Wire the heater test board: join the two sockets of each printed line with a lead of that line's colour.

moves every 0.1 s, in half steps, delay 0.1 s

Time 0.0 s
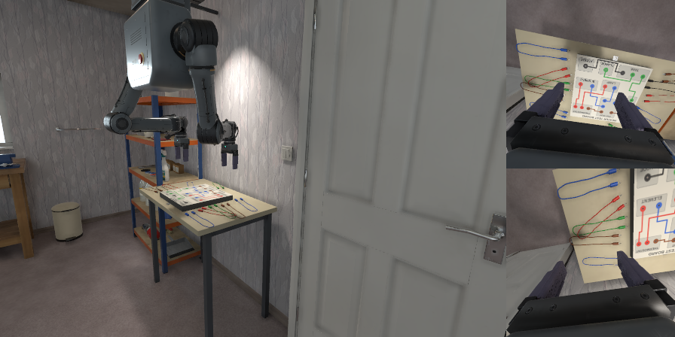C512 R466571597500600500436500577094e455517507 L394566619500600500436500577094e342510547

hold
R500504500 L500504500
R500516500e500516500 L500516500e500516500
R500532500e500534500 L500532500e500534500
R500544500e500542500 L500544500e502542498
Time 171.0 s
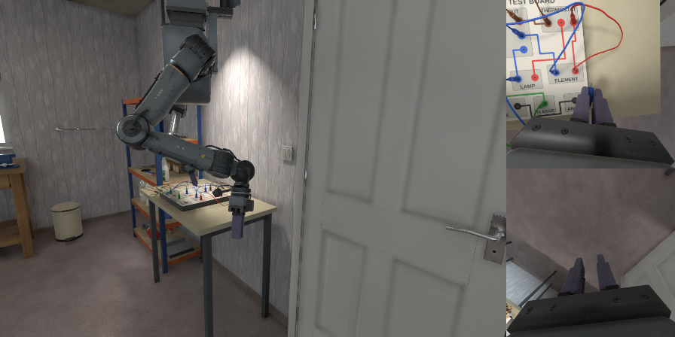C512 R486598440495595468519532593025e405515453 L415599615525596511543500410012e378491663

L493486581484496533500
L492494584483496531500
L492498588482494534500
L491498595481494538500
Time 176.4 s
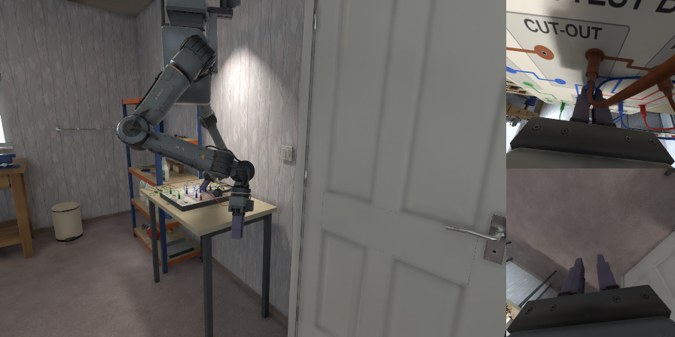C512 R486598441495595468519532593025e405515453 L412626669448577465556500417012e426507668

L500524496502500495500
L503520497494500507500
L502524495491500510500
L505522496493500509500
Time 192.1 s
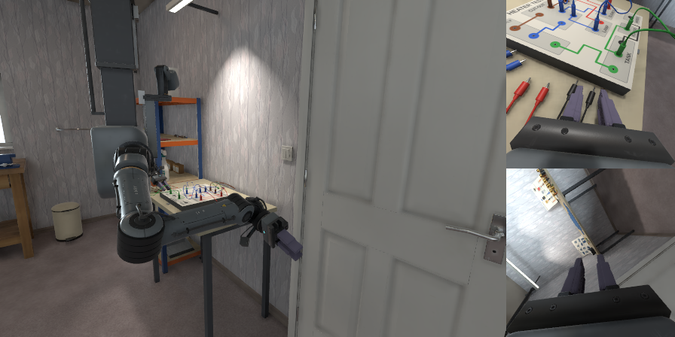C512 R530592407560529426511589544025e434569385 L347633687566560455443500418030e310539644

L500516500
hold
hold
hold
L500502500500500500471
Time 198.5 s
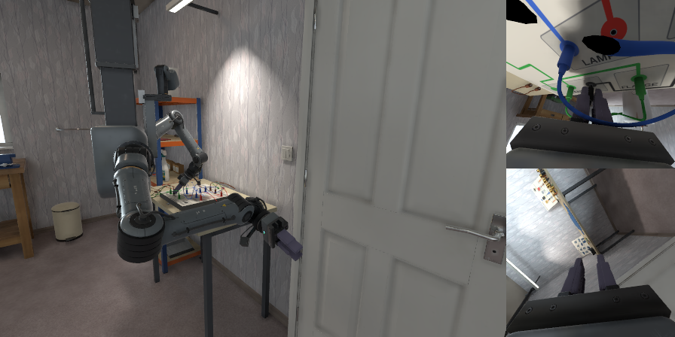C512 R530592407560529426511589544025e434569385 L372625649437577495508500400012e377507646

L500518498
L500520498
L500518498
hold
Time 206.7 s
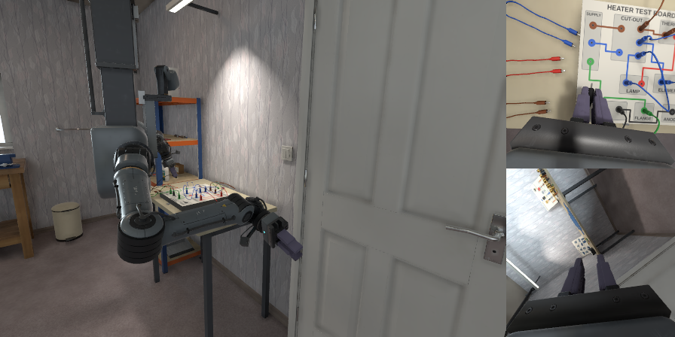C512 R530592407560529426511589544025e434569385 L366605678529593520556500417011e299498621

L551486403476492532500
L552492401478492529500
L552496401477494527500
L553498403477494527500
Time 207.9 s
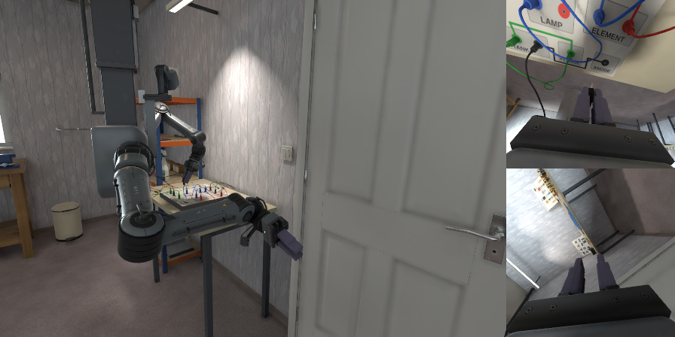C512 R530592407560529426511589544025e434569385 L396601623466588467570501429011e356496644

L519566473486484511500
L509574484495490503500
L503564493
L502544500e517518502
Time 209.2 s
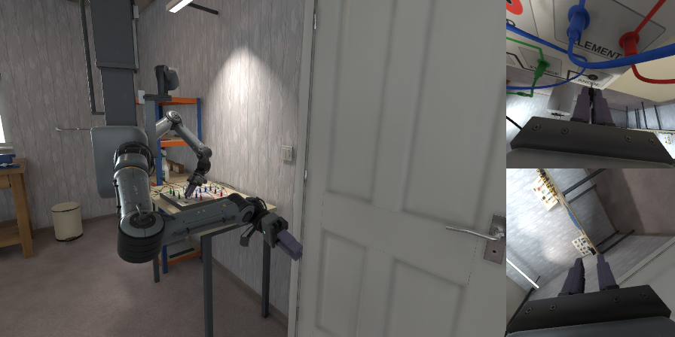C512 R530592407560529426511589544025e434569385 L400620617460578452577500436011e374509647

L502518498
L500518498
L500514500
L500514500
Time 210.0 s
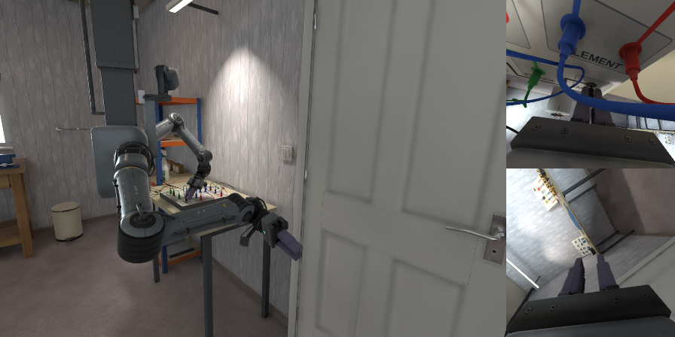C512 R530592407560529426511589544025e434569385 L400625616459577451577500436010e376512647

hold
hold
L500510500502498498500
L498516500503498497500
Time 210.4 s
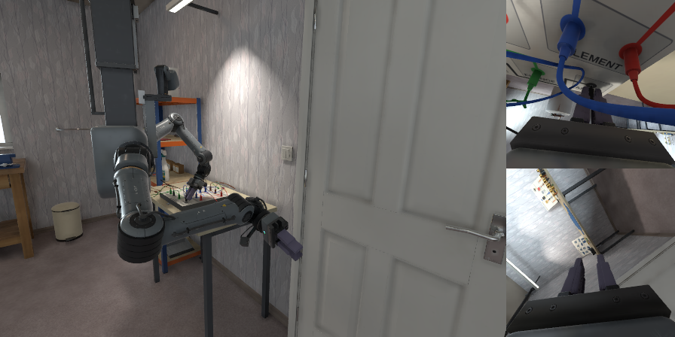C512 R530592407560529426511589544025e434569385 L400625616460578451577500436010e376512647

L498518500
L498522500
hold
L498516500
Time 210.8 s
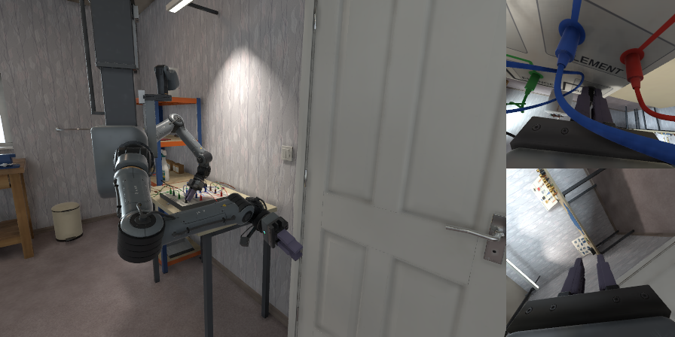C512 R530592407560529426511589544025e434569385 L400627616460577451577500437011e377513648

hold
hold
L500506500
L500500500
L502498500
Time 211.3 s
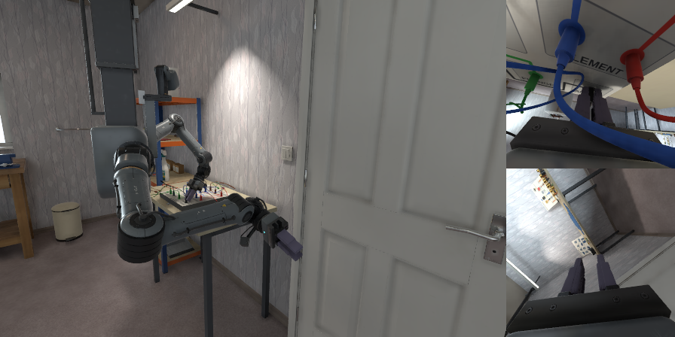C512 R530592407560529426511589544025e434569385 L400627616460578452577500437010e377513648

hold
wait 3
L502498500500500500515
hold
hold
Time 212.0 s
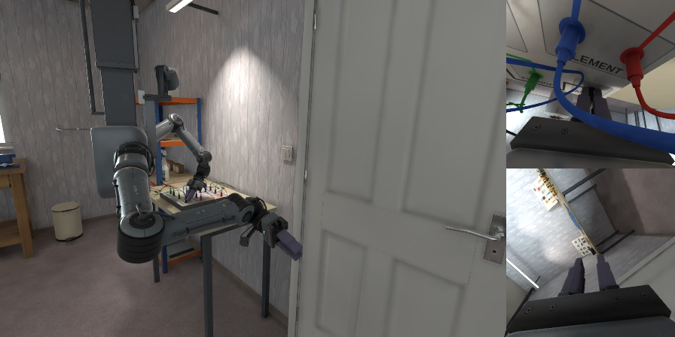C512 R530592407560529426511589544025e434569385 L400627616461579453577501437010e376513648

hold
hold
hold
L500484510
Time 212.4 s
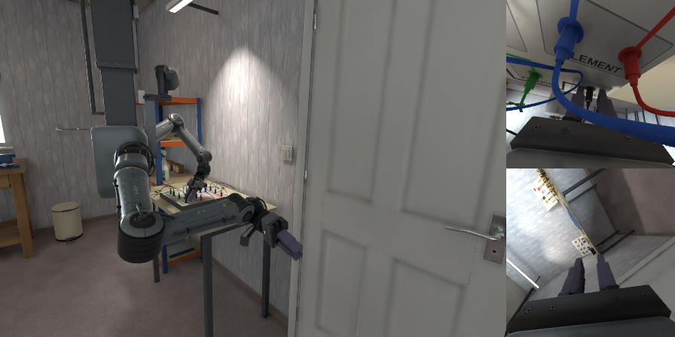C512 R530592407560529426511589544025e434569385 L401627616461579453577500437025e376513648

L504454528
L494434546502504498500
L468432560505508495500
L443444566512516489500
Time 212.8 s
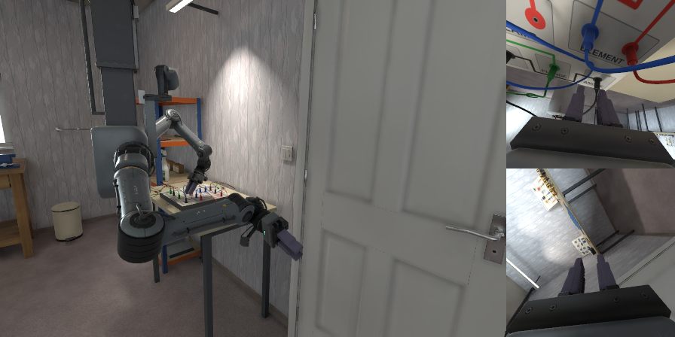C512 R530592407561529426511589544025e434569385 L400618622461580453577500436025e372506646

L425460568519528482500
L417474569522532477500
L415484570522532477500
L415490570520532477500
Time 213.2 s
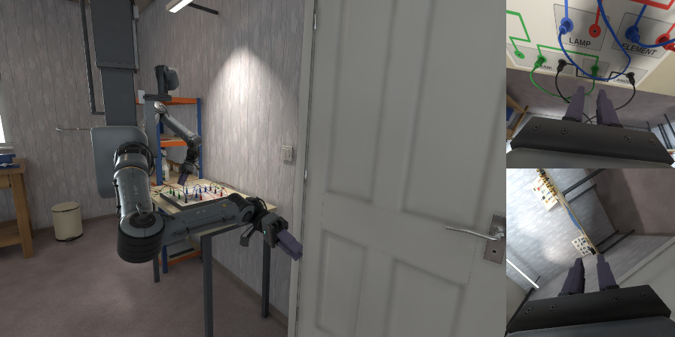C512 R530592407561529426511589544025e434569385 L383608639467591473562499422025e353495643

L415494570517530476500e401468460
L417498569515528476500e412466452
L417498569513526477500e423470449
L416498567511526477500
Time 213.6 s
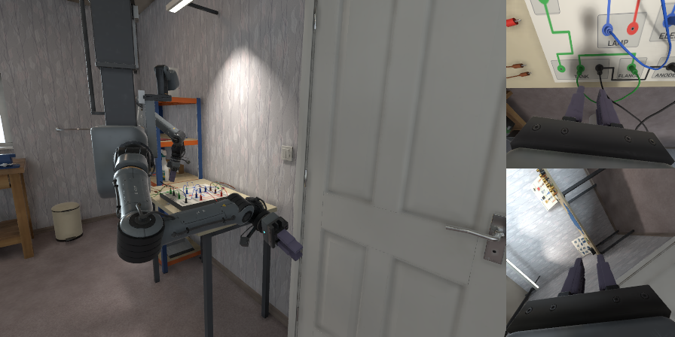C512 R530592407561529426511589544025e434569385 L367607653479597489545500411025e331489635

L416500567509524477500
L418502567507524478500
L419502569507526476500
L418504567506528472500
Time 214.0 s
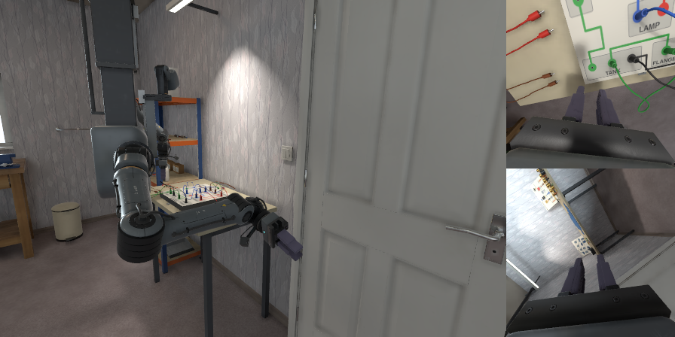C512 R530592407561529426511589544025e434569385 L346607670498600499525500403025e316485625

L420506564505530468500
L422508564505532466500
L425510561503534467500
L431514558499536466500
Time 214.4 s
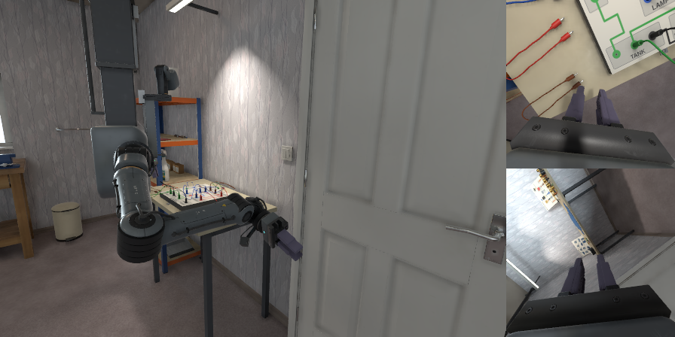C512 R530592407561529426511589544025e434569385 L328608684523597500501500400025e306490622

L440518552496536464500
L447522546494536462500
L453526539492536463500
L464528530491532467500
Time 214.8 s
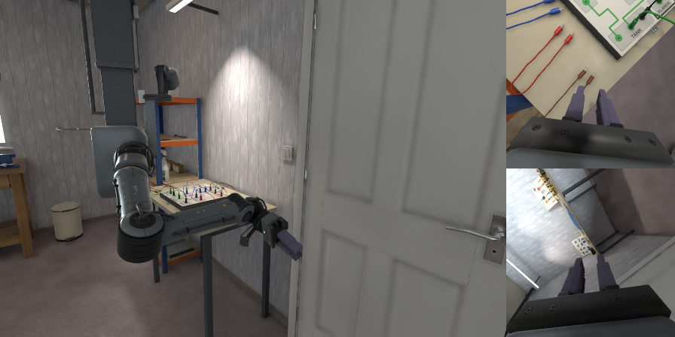C512 R530592407561529426511589544025e434569385 L315613695548587486473500404025e302507631

L478530521491526475500
L490528512495516485500
L499524506499506494500
L500518500
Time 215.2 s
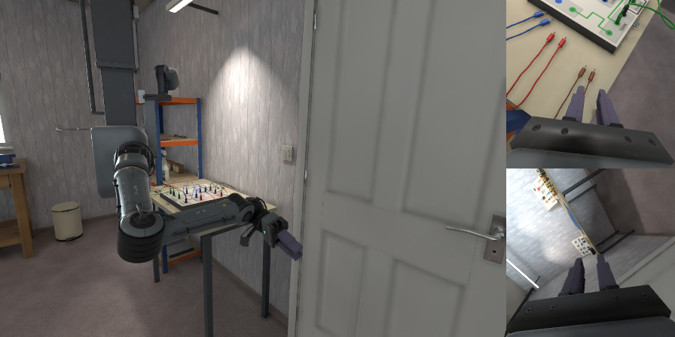C512 R530592407561529426511589544025e434569385 L311619699558577472457500410025e303530640

L500508500500500500500
hold
hold
hold
hold
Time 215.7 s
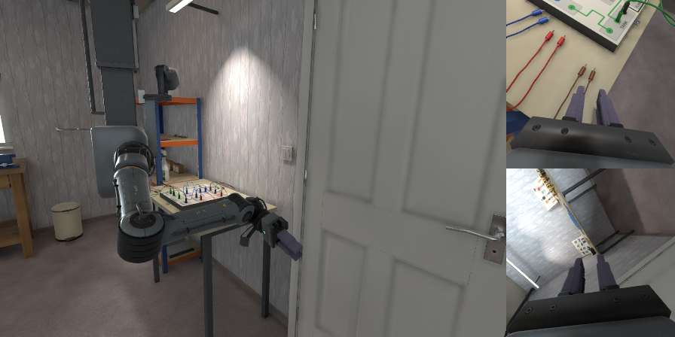C512 R530592407560529426511589544025e434569385 L311621699558576472456500410025e304533640

L527514484500500498505
L554528468497500497500
L559540463494498493500
L552546468496498489500
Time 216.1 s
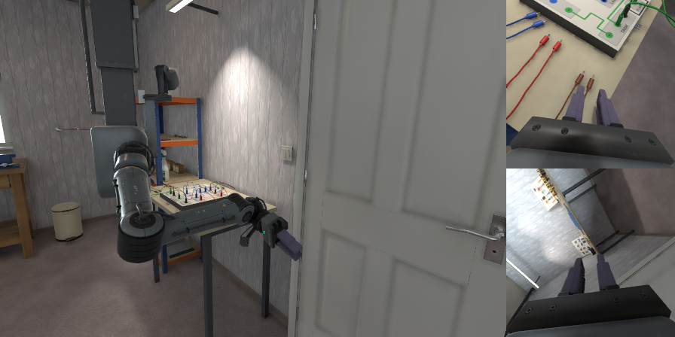C512 R530592407560529426511589544025e434569385 L317624696559575471456500410025e303530640

L535546480496498491500
L514542491497500495500
L503530497
L502520500
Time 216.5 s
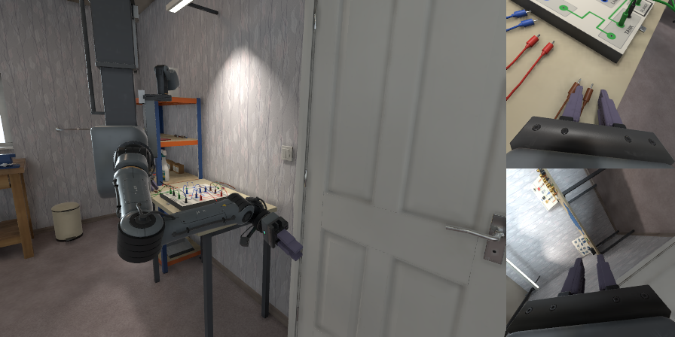C512 R530592407560529426511589544025e434569385 L325634691564570470457500410030e302537639

L500512502
hold
hold
hold
L500500498500500500470
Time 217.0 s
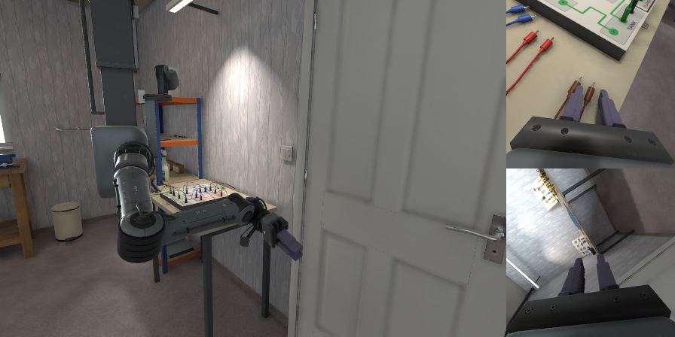C512 R530592407560529426511589544025e434569385 L325636691564570470457500410030e303539640

hold
hold
hold
hold
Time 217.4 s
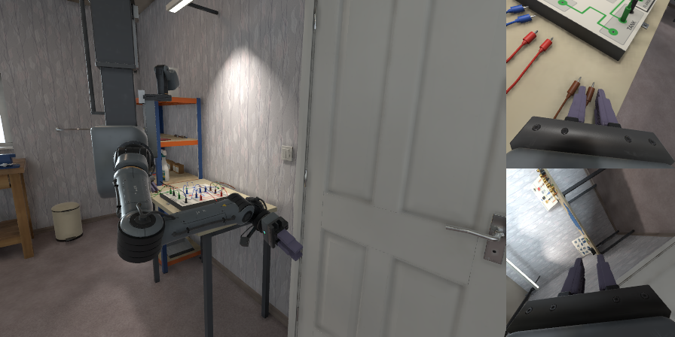C512 R530592407560529426511589544025e434569385 L325637691564570470457500410021e303539640

hold
hold
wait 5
L504472491
L511444483500498502500
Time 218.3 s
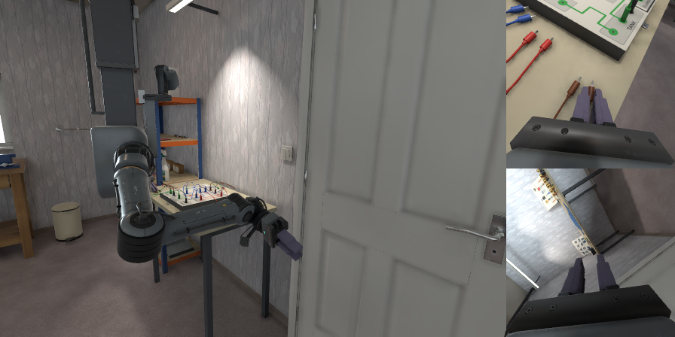C512 R530592407560529426511589544025e434569385 L325636691564570470457500410011e303539640

L517438476504498509500e484410475
L526440468507500515500e489404470
L533440462511502520500
L541440452512506526500
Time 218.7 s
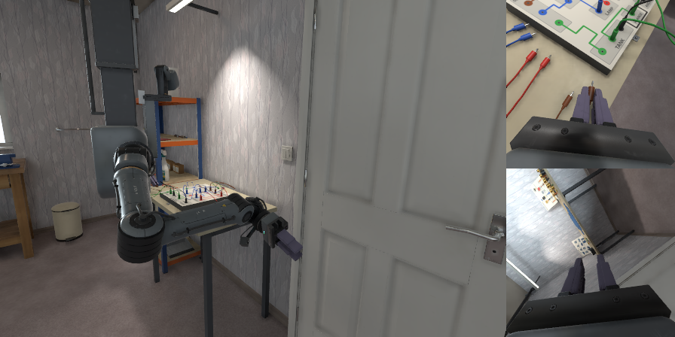C512 R530592407560529426511589544025e434569385 L330622685558577474458500409011e299521634

L550440446515512532500
L561444450518516535500
L573450458520520535500e549414473
L582458474520524535500e552438487
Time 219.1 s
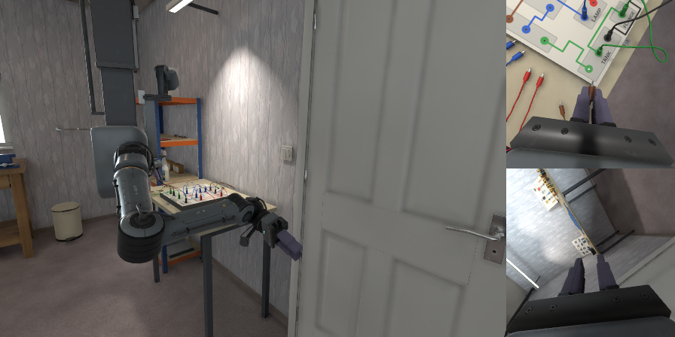C512 R530592407560529426511589544025e434569385 L342609674534592481450501414011e306495626

L588464491522524534500
L593472506523524532500
L598478520525524529500
L600486527524524526500e586496537
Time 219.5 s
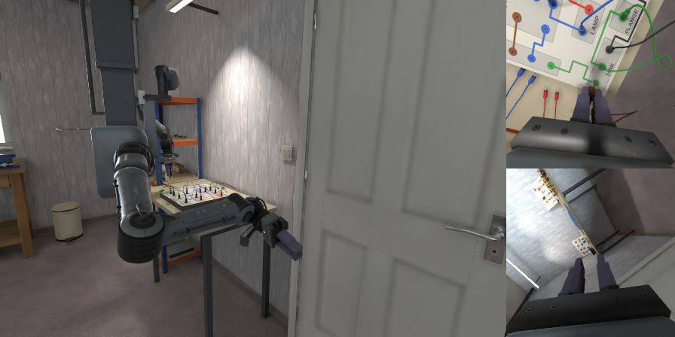C512 R530592407560529426511589544025e434569385 L359603672509599492436500423011e320484626

L601492533525524523500e579514542
L600494538527524521500e590514538
L600496538527526521500e599516532
L598496538531528522500e602520525
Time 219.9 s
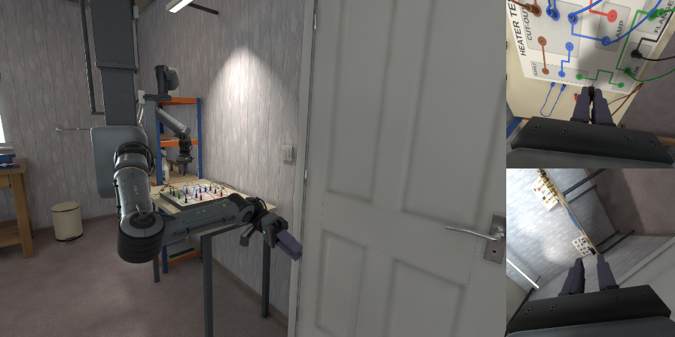C512 R530592407560529426511589544025e434569385 L381601679490599512423500436011e340485634

L593498533533530521500e597526522
L586500528535534519500e585526516
L575502523536534515500e572526511
L559504516536534513500e553528509
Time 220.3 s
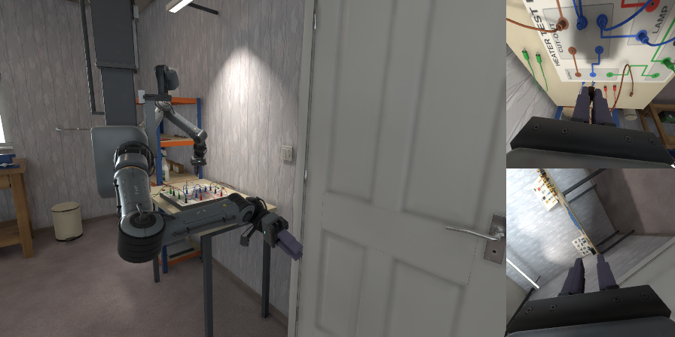C512 R530592407560529426511589544025e434569385 L403600687480588543409500459011e361490639

L545506511535536511500e534532513
L537514508532540507500e512534518
L530526508523540503500e504530518
L520550508513536501500e498530519
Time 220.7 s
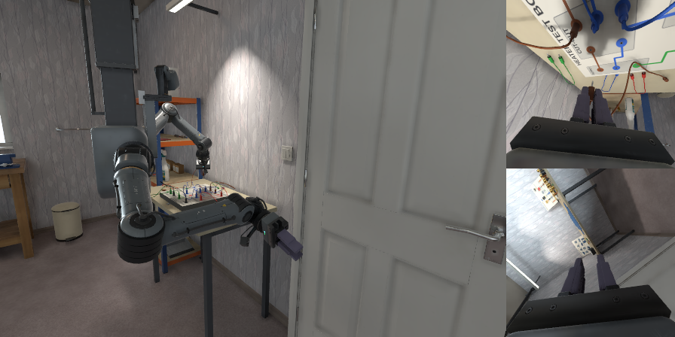C512 R530592407560529426511589544025e434569385 L413603690491573568401500486011e370497642

L511564506504530499500
L502564502
L500552500500504500500
L500536500
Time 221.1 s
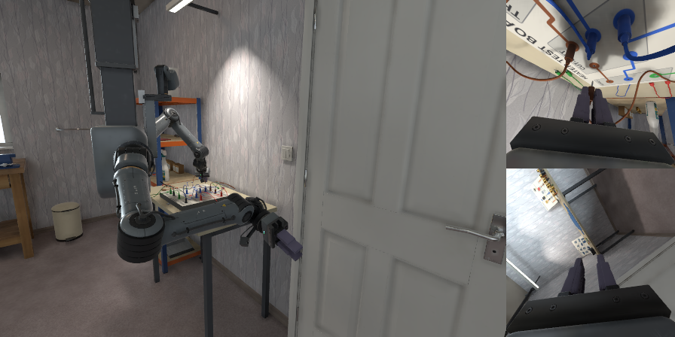C512 R530592407560529426511589544025e434569385 L415614691502570571400500503011e371504646

L500522500
hold
L500502500
hold
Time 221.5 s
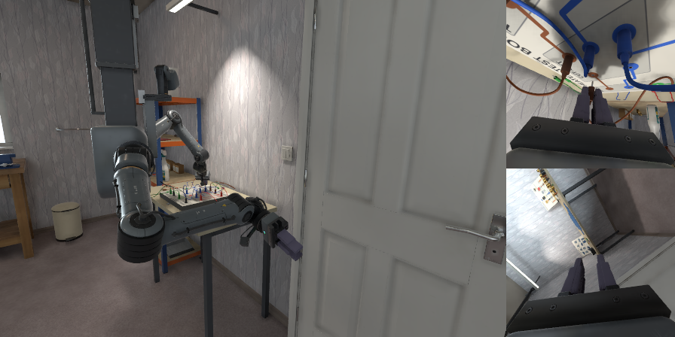C512 R530592407560529426511589544025e434569385 L415620691502570571400500503011e374508647

hold
hold
hold
L498508500
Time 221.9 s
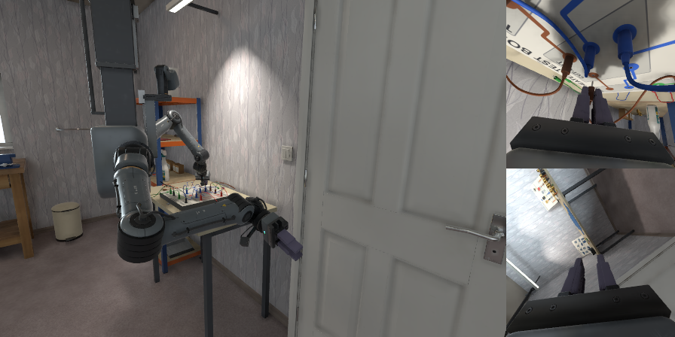C512 R530592407560529426511589544025e434569385 L415620691502570571400500503011e374508647

L498516500
L500516500
L500514500
L500514500
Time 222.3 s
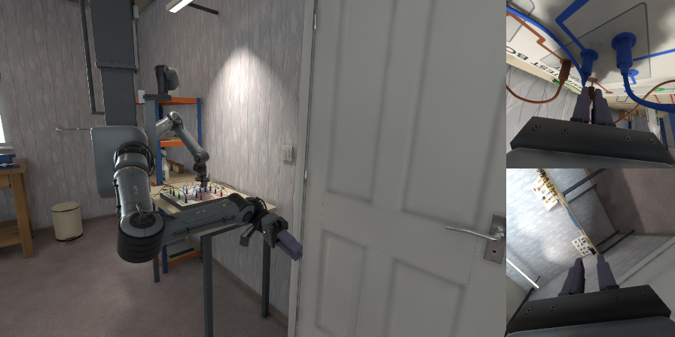C512 R530592407560529426511589544025e434569385 L415623691502570571400500503011e375509647

L500512500
L498510500
hold
hold
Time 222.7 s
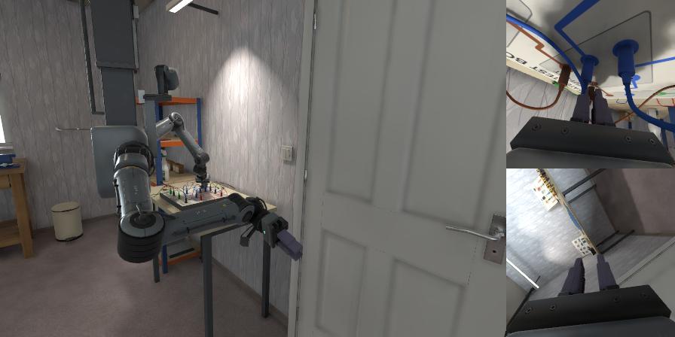C512 R530592407560529426511589544025e434569385 L415625691503570571400500503011e376511647

hold
hold
L496510499496500501500
L494516499494500501500
L493522497
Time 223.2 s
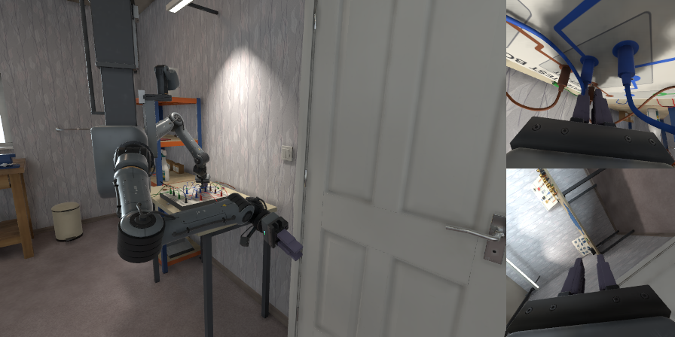C512 R530592407560529426511589544025e434569385 L415625691503570571400500504011e376511647

L491526496
L491524496
hold
hold
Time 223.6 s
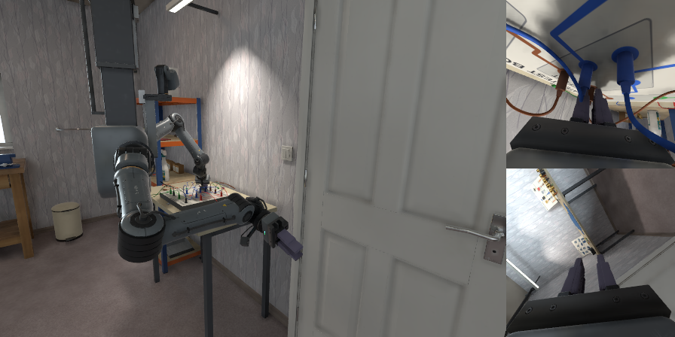C512 R530592407560529426511589544025e434569385 L415627691503570571400501504012e377512647

hold
L491520498490500502500
L492522500488500503500
L491522496497498503500
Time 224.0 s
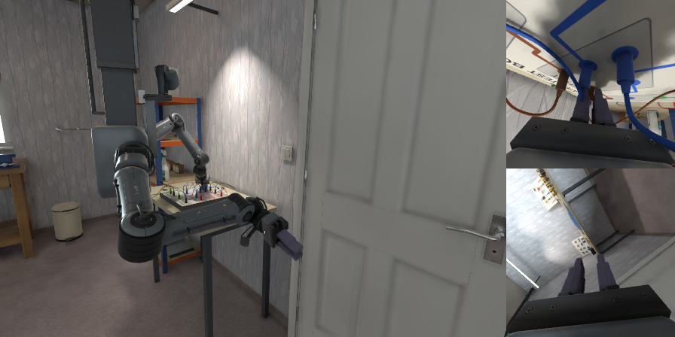C512 R530592407560529426511589544025e434569385 L415627691503571570400500504012e376512648

L490524494504498501500
L490522494500500502500
L491522496490500502500
hold
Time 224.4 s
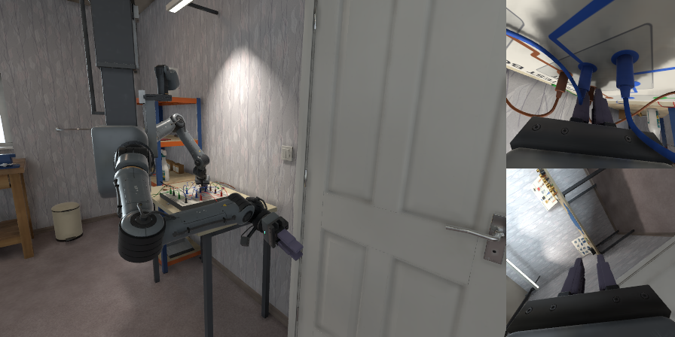C512 R531592407560529426511589544025e434569385 L415627691503568573400500504012e378513647

hold
L493522495492500502500
hold
hold
L496510499
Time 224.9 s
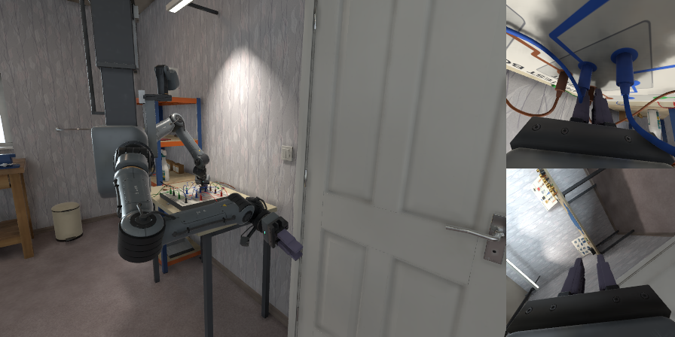C512 R530592407560529426511589544025e434569385 L415627691503570572400500504012e377512647

L498500500
L500498500
hold
hold
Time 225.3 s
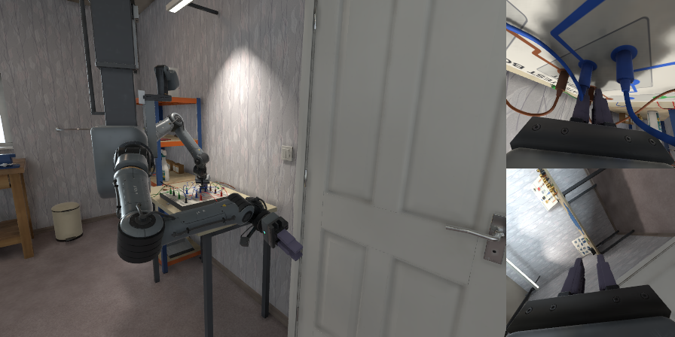C512 R530592407560529426511589544025e434569385 L415627691503572570400500504012e376511647

L500498500500500500514
hold
hold
hold
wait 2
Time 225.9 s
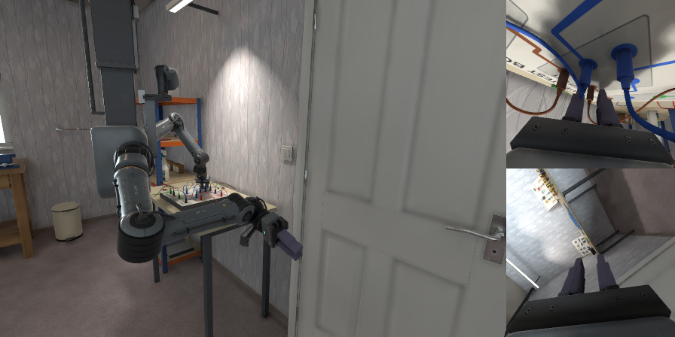C512 R530592407560529426511589544025e434569385 L415626691503572569400500504026e376511647

L500482492e488494501
L499450478
L492426473500494498500
L481416480499486494500
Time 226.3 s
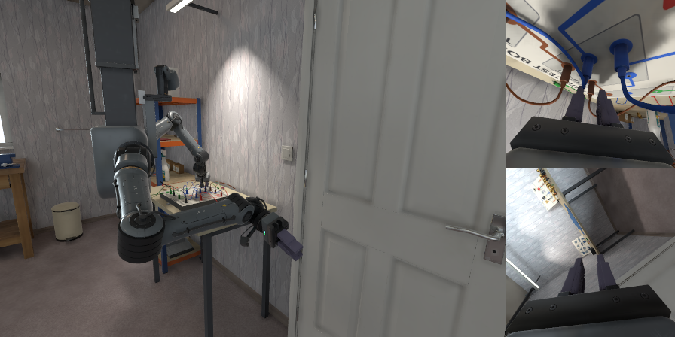C512 R530592407560529426511589544025e434569385 L415621688503572569400500504026e373508647

L469424497500474490500
L452444514501460484500
L443460522502454479500
L442470523504452479500
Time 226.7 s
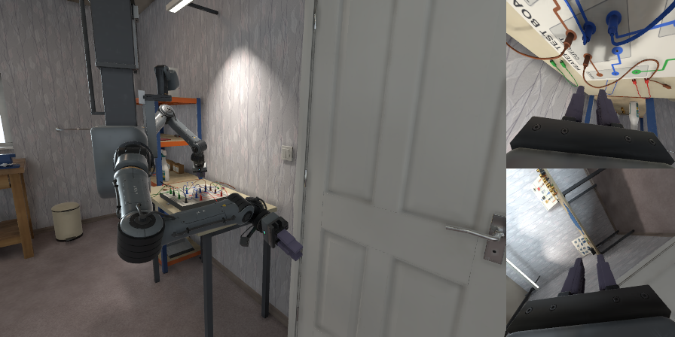C512 R530592407561529426511589544025e434569385 L408605687495572569402508485026e363499645

L443480522504452479500e475494499
L443486522506452478500e488484492
L443488521508454480500e490488494
L445492518508454480500e496488493
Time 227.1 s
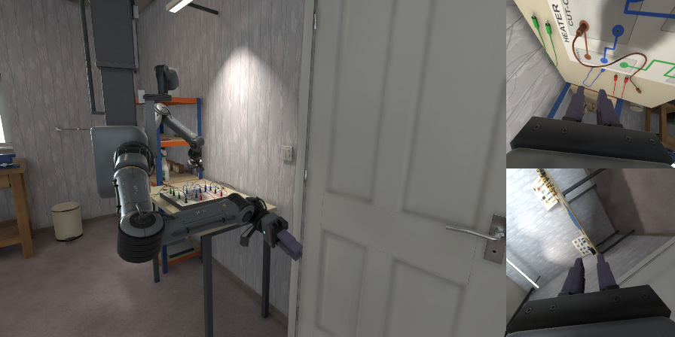C512 R530592407561529426511589544025e434569385 L397600692484573567414523455026e356497644

L444494516510452479500e498486490
L444490514512454481500e491494496
L443490512512454481500e491494496
L445492512514454481500e500486492
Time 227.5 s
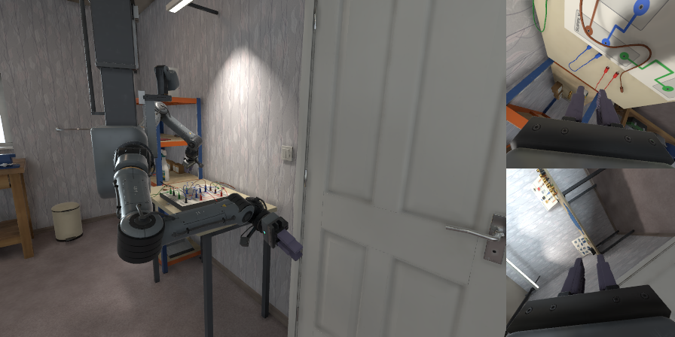C512 R530592407561529426511589544025e434569385 L383598696470571564444541428026e354495643

L447490509514454481500e497490495
L446490508516454480500e489496498
L446490508517454482500e500490492
L446490506517454484500e500490492
